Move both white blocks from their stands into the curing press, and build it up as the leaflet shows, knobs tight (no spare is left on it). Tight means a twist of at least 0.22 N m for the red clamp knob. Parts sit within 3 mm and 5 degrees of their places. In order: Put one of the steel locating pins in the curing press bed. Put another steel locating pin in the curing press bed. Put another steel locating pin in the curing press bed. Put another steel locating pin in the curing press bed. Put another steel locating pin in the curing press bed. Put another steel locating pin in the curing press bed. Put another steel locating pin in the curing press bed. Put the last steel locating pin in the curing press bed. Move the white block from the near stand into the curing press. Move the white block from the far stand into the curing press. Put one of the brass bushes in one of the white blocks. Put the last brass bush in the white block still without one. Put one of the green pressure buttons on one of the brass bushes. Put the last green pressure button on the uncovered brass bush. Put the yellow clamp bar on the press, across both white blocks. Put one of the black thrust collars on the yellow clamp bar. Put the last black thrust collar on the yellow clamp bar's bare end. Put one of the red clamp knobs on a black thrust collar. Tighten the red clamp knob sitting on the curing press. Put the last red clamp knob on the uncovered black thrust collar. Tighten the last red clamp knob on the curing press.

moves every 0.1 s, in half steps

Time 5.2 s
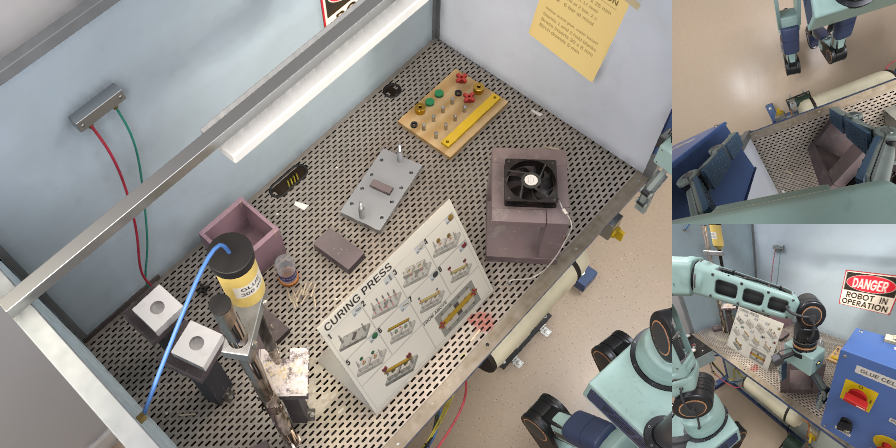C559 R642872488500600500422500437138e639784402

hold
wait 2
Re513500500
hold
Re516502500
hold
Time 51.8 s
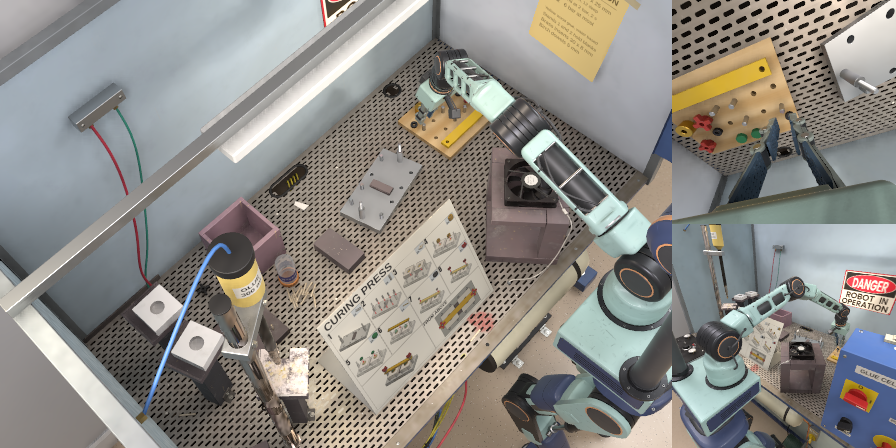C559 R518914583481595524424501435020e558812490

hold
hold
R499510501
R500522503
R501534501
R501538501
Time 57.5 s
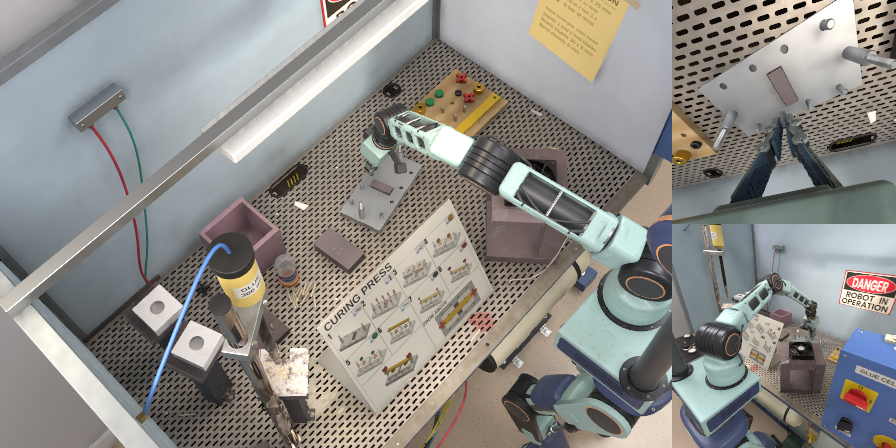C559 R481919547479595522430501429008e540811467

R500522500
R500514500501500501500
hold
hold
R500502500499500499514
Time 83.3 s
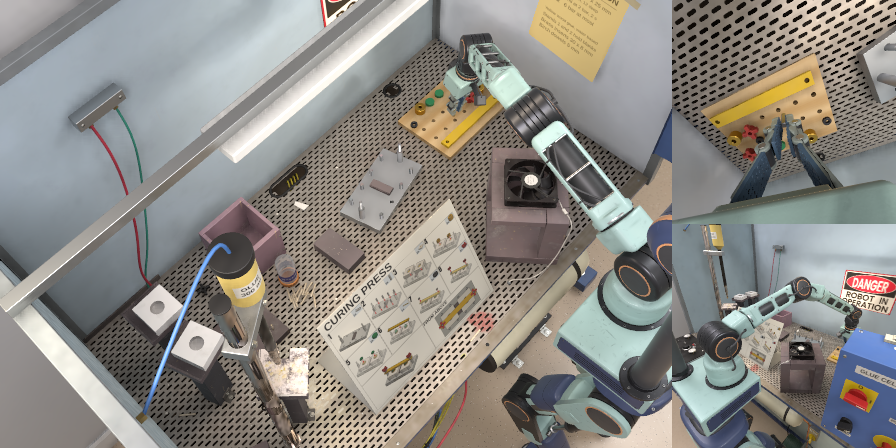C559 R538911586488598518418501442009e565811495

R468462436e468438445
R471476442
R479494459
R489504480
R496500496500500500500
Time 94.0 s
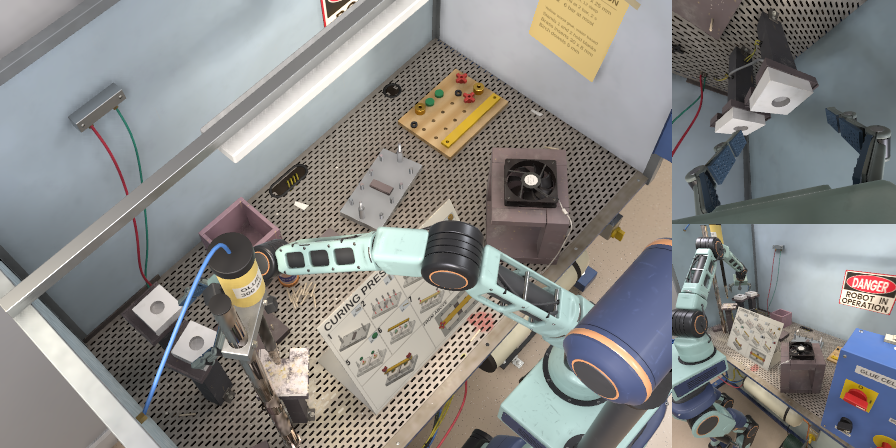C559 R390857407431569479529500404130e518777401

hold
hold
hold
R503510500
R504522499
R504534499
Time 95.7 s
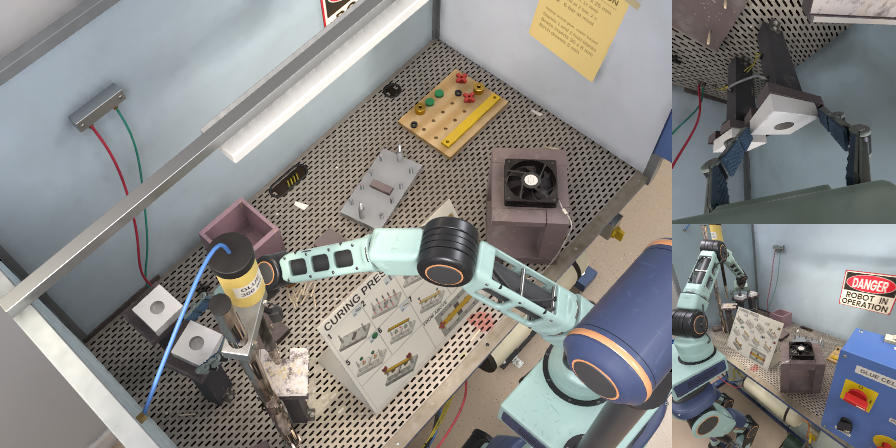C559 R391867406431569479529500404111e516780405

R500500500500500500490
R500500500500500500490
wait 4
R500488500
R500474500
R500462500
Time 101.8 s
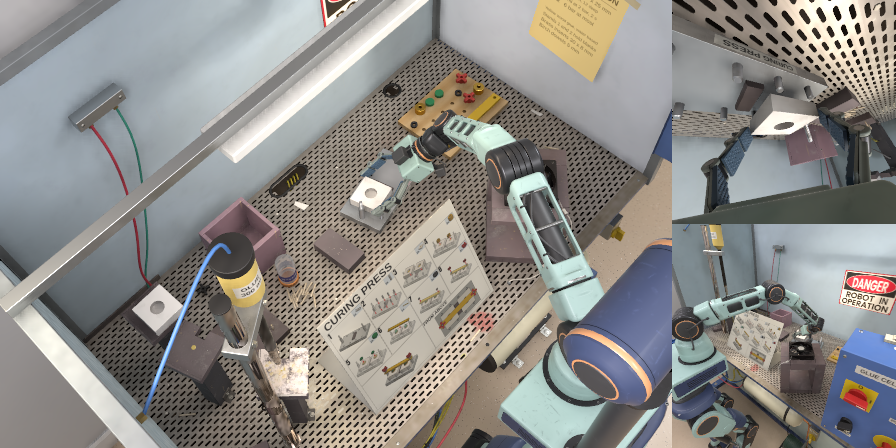C559 R481918525430569484521499402111e553816470

R500508500
hold
hold
R500508500
R500516500
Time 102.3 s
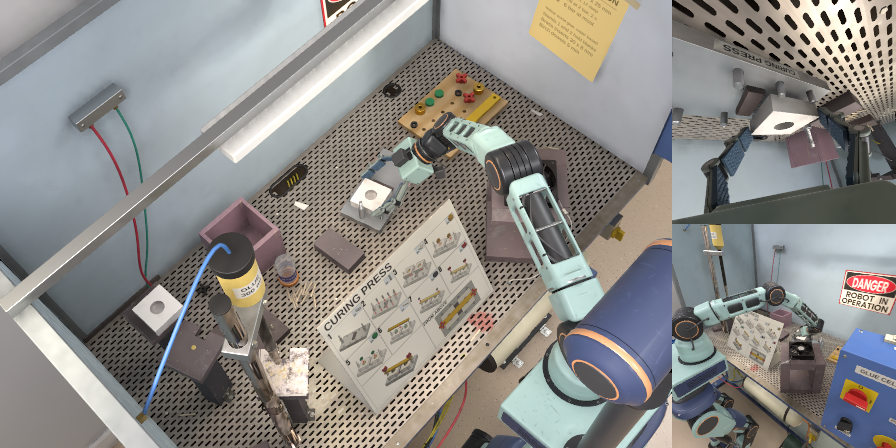C559 R481920525430569484521499402111e553818470

R500520500
R500516500
R501510499
hold
hold
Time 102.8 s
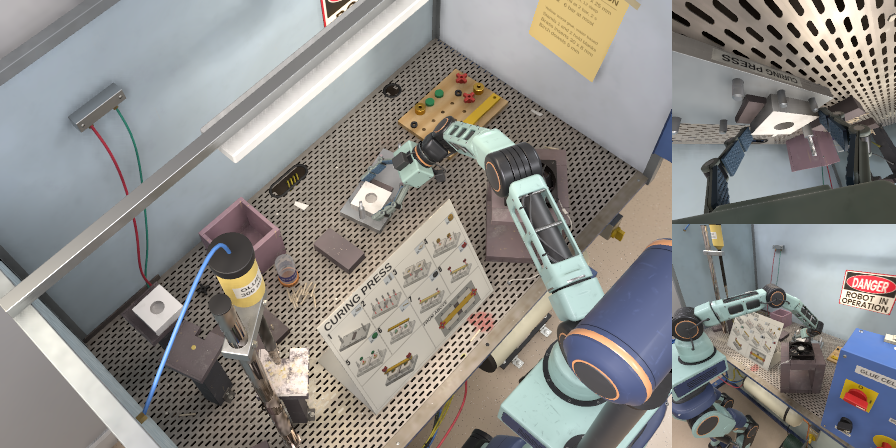C559 R481923525429569485521500402111e553820471

R500504500499500499514
R500504500499500499506
hold
hold
hold
hold
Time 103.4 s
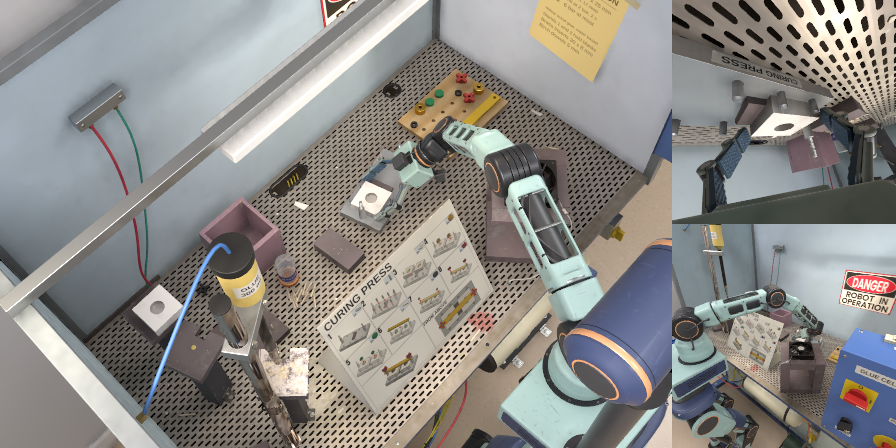C559 R481924525430570484521499402117e553821471

R500482500
R499466499
R487454490
R473450476500500500500
R456444462500502500500
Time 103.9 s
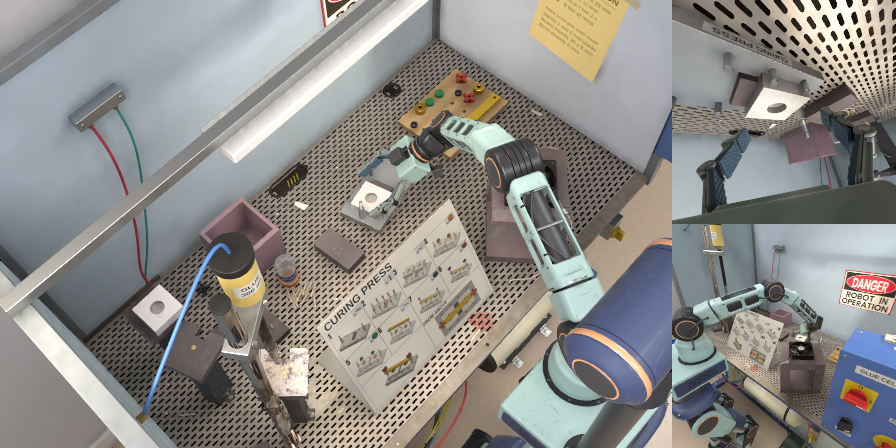C559 R479916523430569485521499402117e552812468

R442438450e472434463
R435438443500502500500e469434457
R432440440500504500500e473438456
R432442440e476444456
R431442439499502501505e476450456
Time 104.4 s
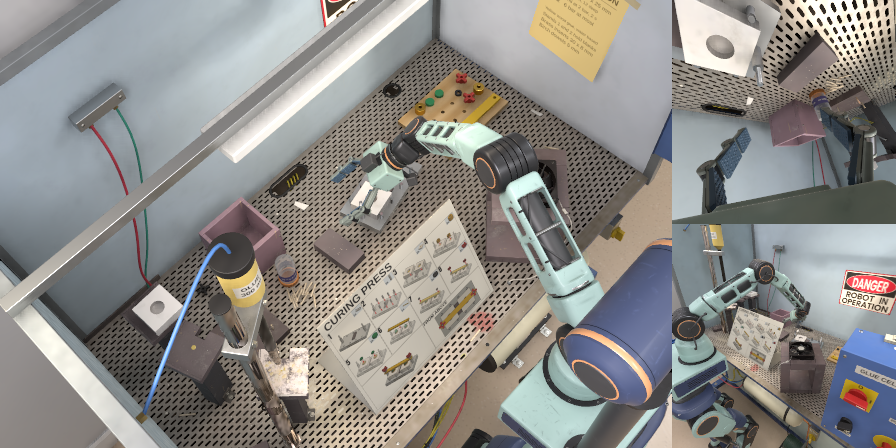C559 R461898507429569488517500401117e545795457

R430444437499504501500e475454455
R430446437
R430448437500504500500
R428450439500504500504
R430450437501504501500
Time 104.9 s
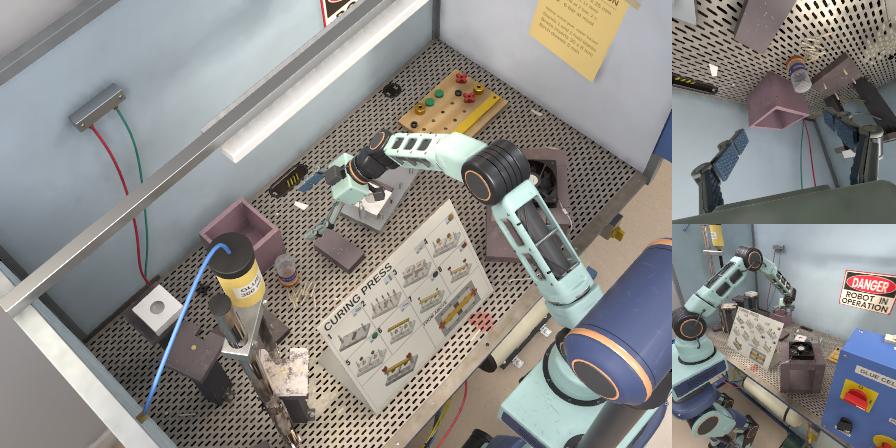C559 R441883490428569490513499401126e539783444

R427450437500504503500
R428452436
R428456436500504500504
R427456437
R425456436500504500500e468492448
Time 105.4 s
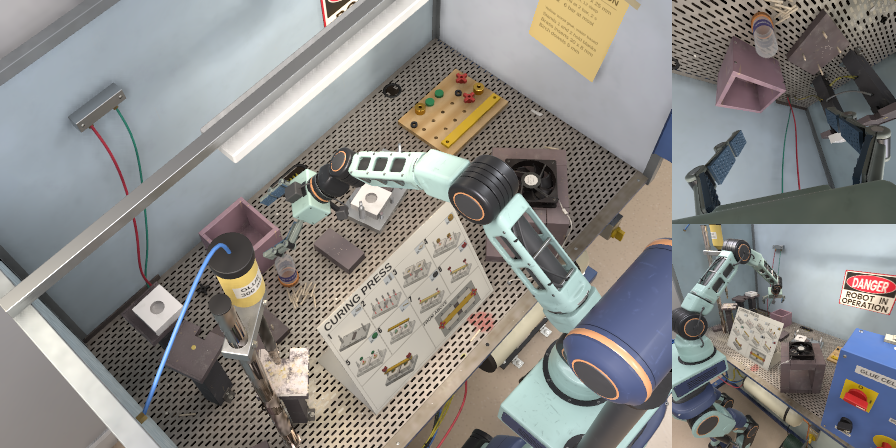C559 R421870473427568493510500400130e532778432

R424456435499504501500e466494446
R425458433500504503500e465498447
R425462436501504501500e466502449
R423464433501504501500e464510449
R423466433501504501500
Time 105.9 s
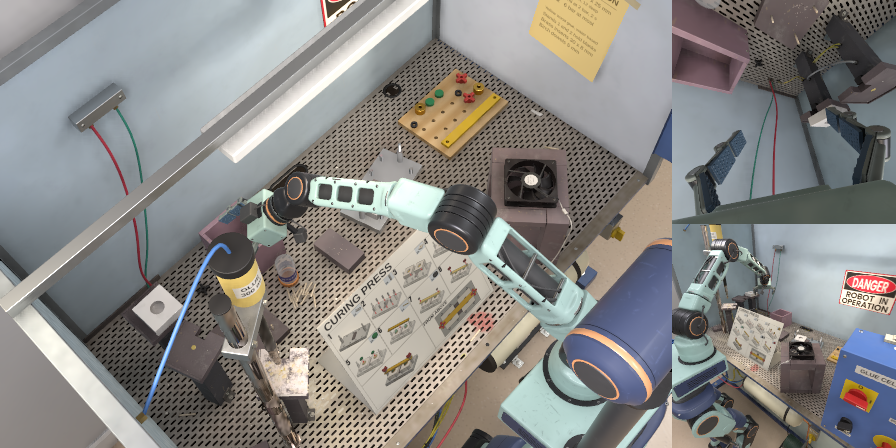C559 R400859455427568496506500400130e522779417

R424468432500504500500
R423472433500506500500
R421474432
R420480430500504503500
R424488435500504503500
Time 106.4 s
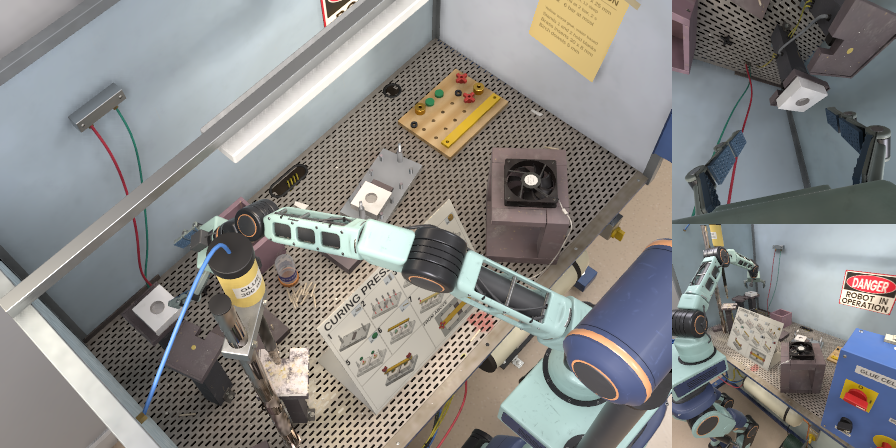C559 R378852437427568498502500400130e509788404

R435504443
R452520457500502503500
R475530480500502503500
R492530494
R499518501
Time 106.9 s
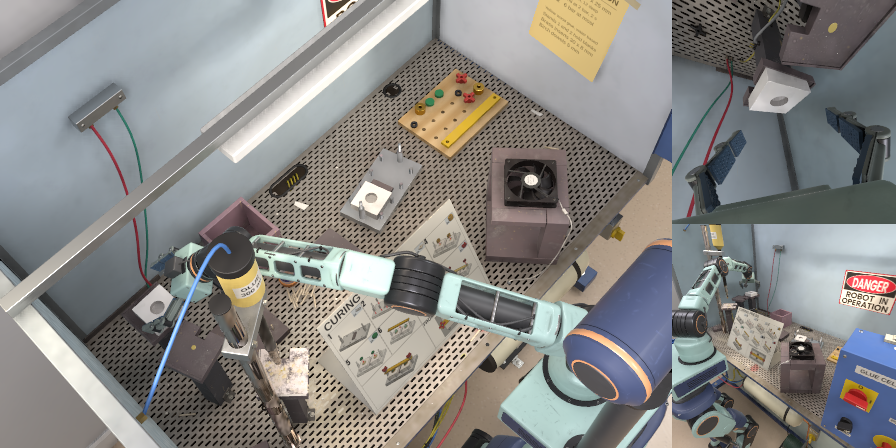C559 R367856427426567500500500400130e502799399

hold
hold
R501500499
hold
hold
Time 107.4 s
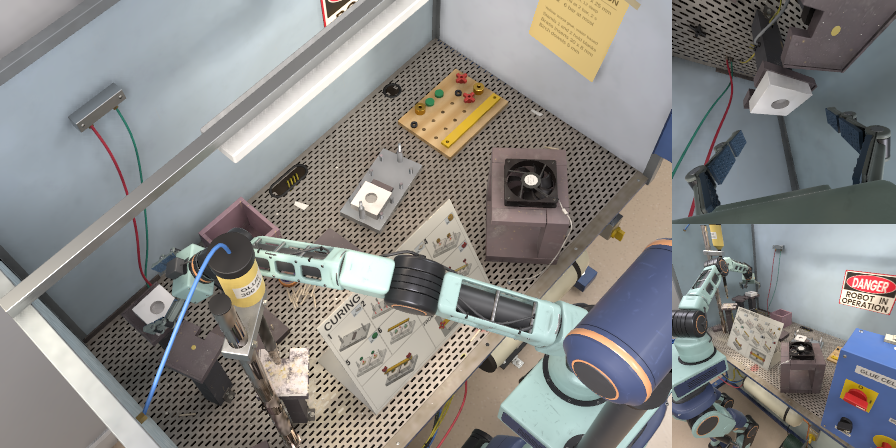C559 R368857427426567500500500400130e502799400

R500500500
hold
R500502500
R500510500
R499522499
R499532499
R497538500
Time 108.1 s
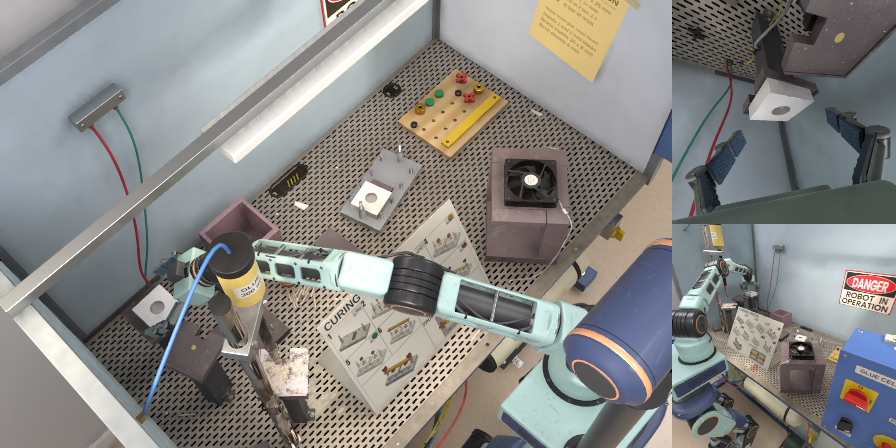C559 R367861427426567500500500400130e502800400

R499534499
R500524500
R500510500
hold
hold
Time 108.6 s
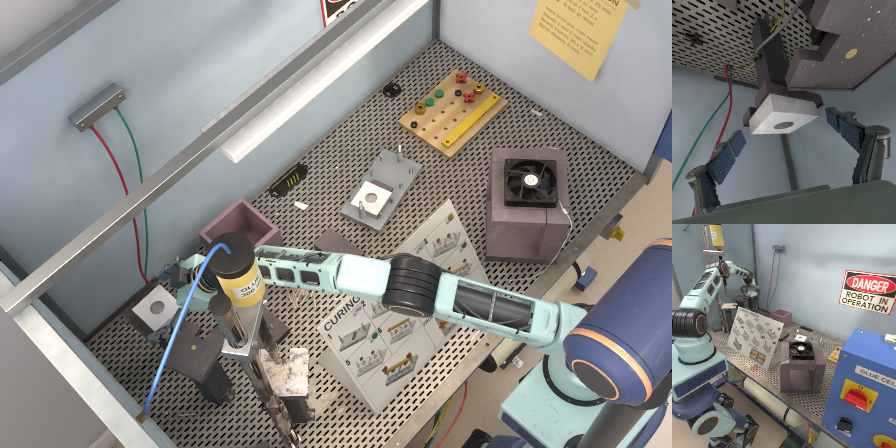C559 R367867427426567500500500400130e501802400

R500500500500500500460
R500500500500500500460
R500500500500500500460
R501500501500500500460
R501500501500500500490
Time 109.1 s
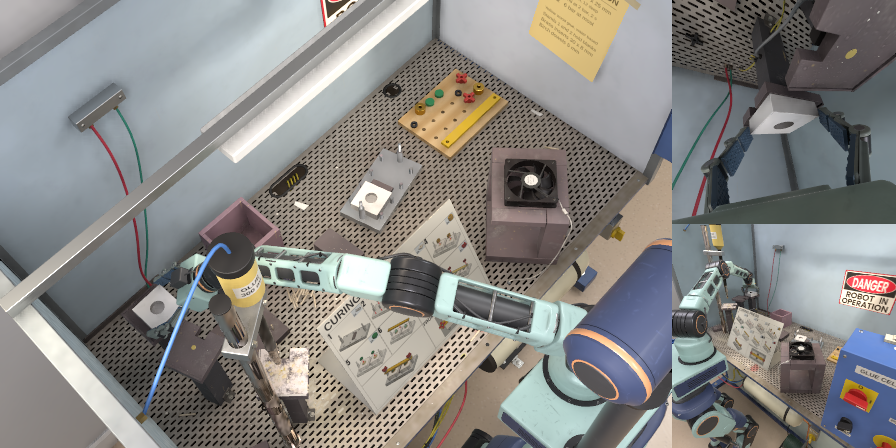C559 R367867427426567500500500400111e501802400

R500500500500500500490
R500500500500500500490
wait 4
R500488500
R500474500
R500462500
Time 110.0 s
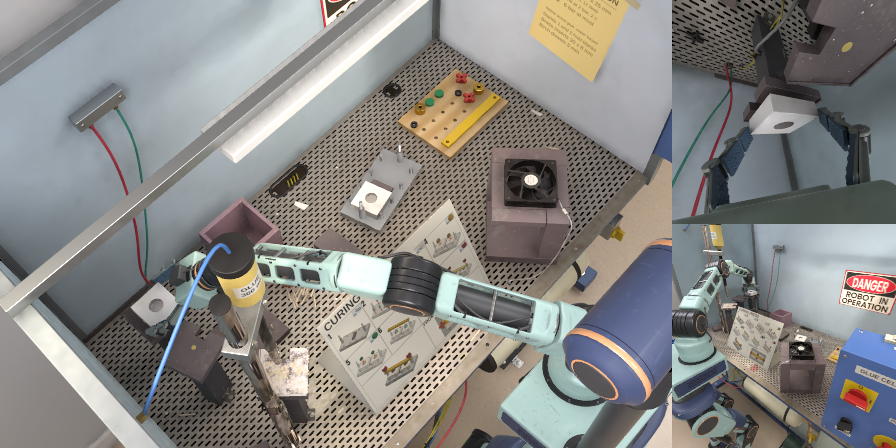C559 R367864427426567500500500400111e501801400

R500462500
R499476499
Re499500490
hold
hold
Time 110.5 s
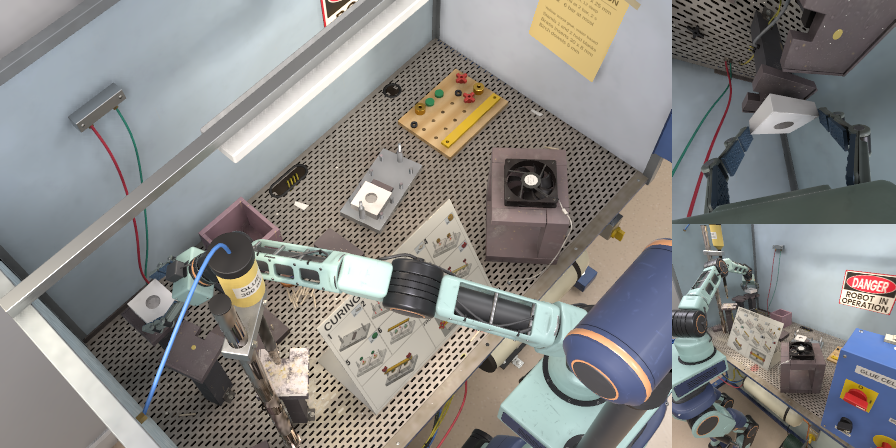C559 R367860427426567500500500400111e501800399

R513490510
R525482523
R545478543500496500500
R563486558
R576496565499494499500
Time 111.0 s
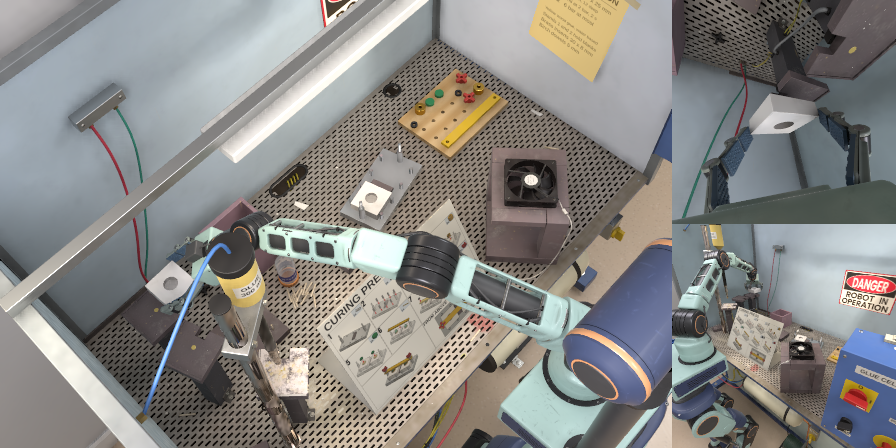C559 R379856437425567498502500400111e508790404

R583504564500492497500
R586516561500492497500
R585524557500494497500
R580532553499494499500e542474543
R573534546499494499500e537484540
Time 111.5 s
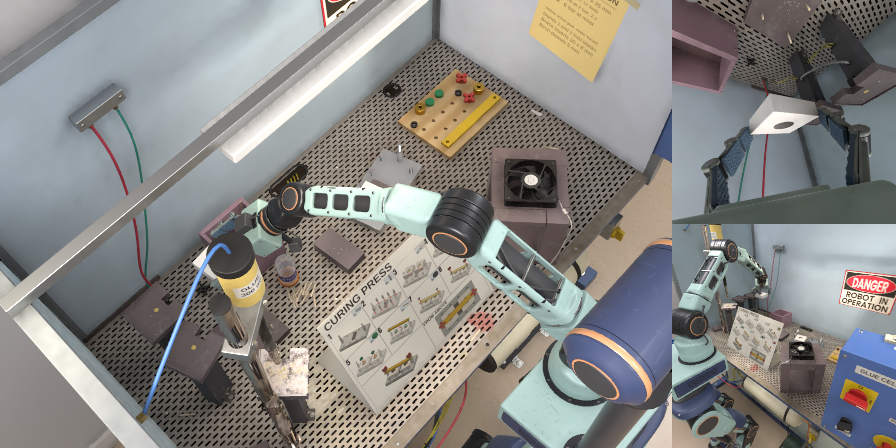C559 R401862453426567494509500400111e522779417

R556534534
R534524523500498497500
R514514509
R504506501
hold
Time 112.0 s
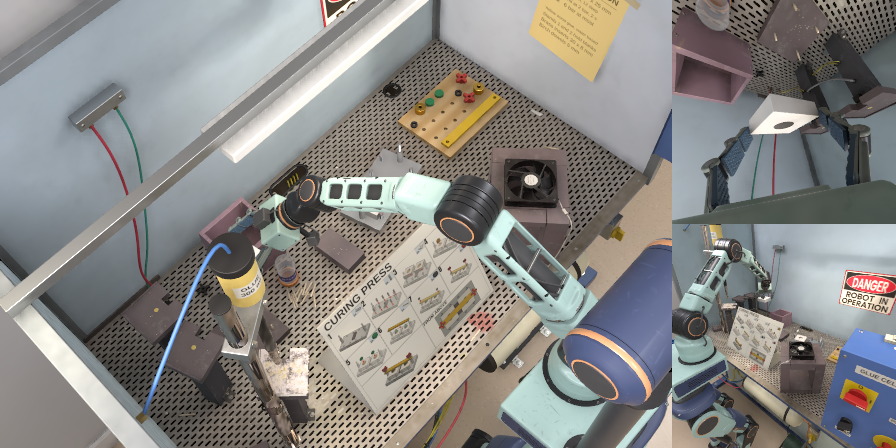C559 R408867457427568492510500401111e526778423

hold
hold
B500498500
B500494500
B501489500
B501485500
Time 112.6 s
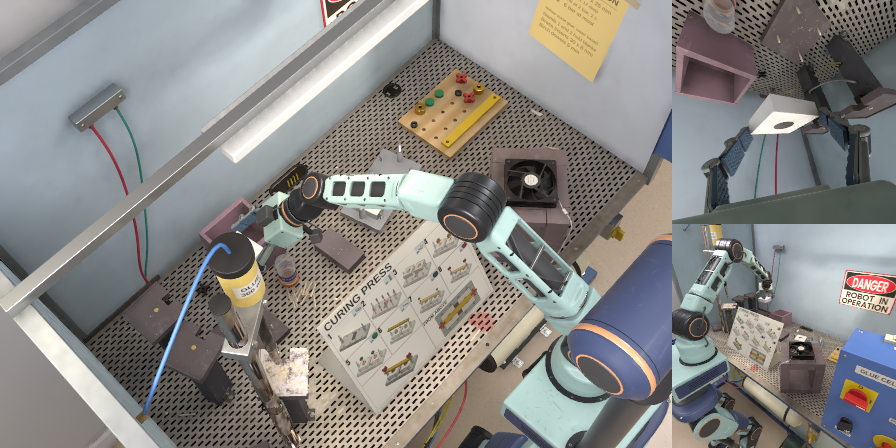C559 R410867459427568493510500400111e527778424

B501481500
B501478500
B501474500
B501471500
B501469500
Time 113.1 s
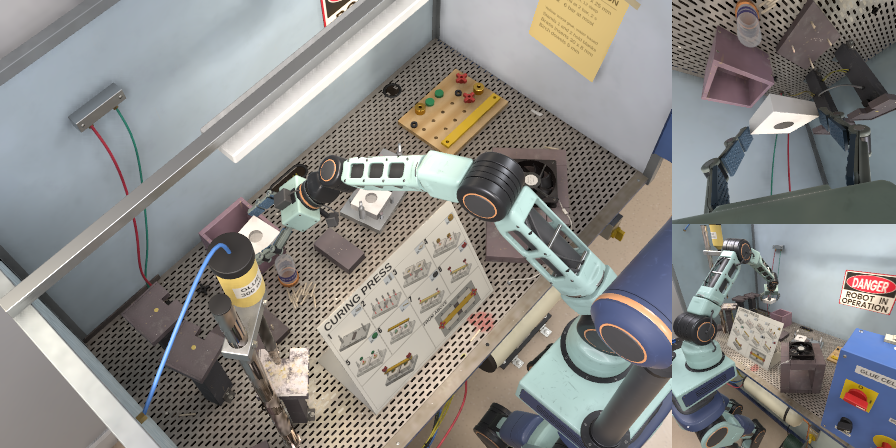C559 R419867469427568493510500400111e536778434

B502467500
B502465500
B502463500
B502463500
B502463500
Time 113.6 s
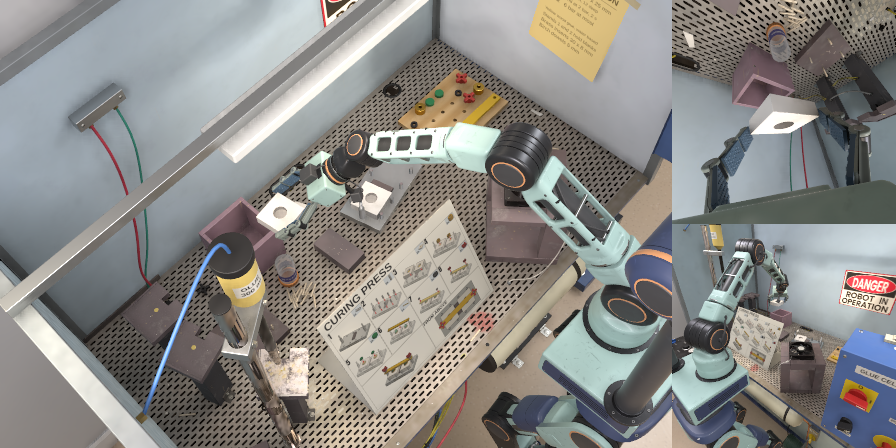C559 R433867484427568492510500400111e549778449

B501463500
B501463500
B502464500
B502466500
B501468500
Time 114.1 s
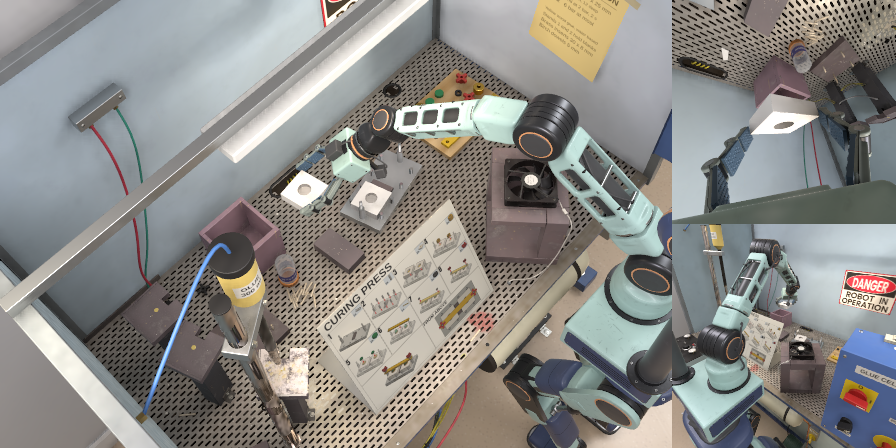C559 R446867499427568492510500400111e562778463

B501471500
B501475500
B501478500
B501481500
B501484500
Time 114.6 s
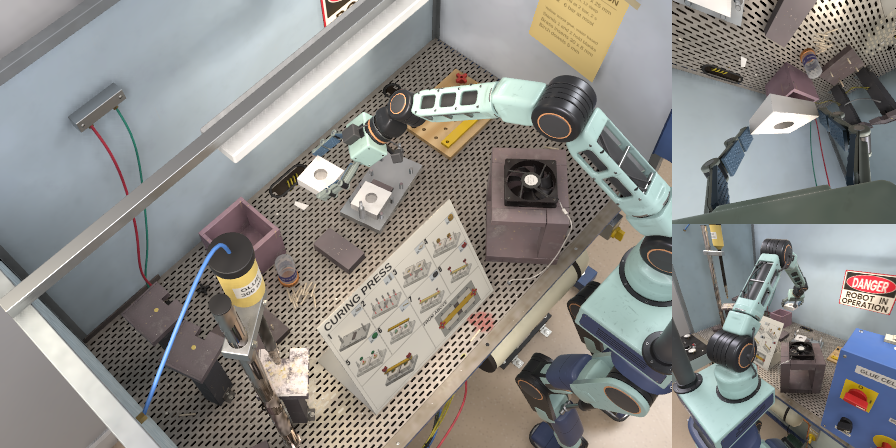C559 R454867508427568492510500400111e571778473

B501488500
B500493500
hold
hold
hold
